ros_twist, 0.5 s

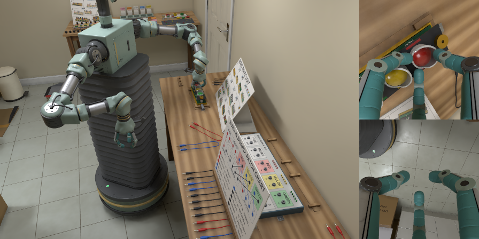R 302 -385 107, -2 -2 -100, 29 -96 1, 35, tips 0 -25 147, 22 13 147, -22 13 147. L 417 324 79, -24 39 -89, -47 76 45, 32, tips 0 33 148, 17 -10 147, -17 -10 147. Base. Camera 974 -1276 1016, -33 74 -58, 93 37 -4

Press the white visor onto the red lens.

right_twist: {linear: {x: 0.000, y: 0.000, z: 0.000}, angular: {x: 0.00, y: 0.00, z: 0.00}}
right_gripper: {position: 0.035}
right_thumb: {thumb_x: 0.000, thumb_y: 0.000, thumb_z: 0.000}
right_index: {index_x: 0.000, index_y: 0.000, index_z: 0.000}
right_middle: {middle_x: 0.000, middle_y: 0.000, middle_z: 0.000}
left_twist: {linear: {x: -0.001, y: 0.003, z: -0.016}, angular: {x: 0.03, y: 0.04, z: 0.00}}
left_gripper: {position: 0.029}
left_thumb: {thumb_x: 0.000, thumb_y: 0.000, thumb_z: 0.000}
left_index: {index_x: -0.001, index_y: 0.003, index_z: -0.001}
left_middle: {middle_x: 0.000, middle_y: 0.000, middle_z: 0.000}
cmd_vel: {linear: {x: 0.000, y: 0.000}, angular: {z: 0.000}}
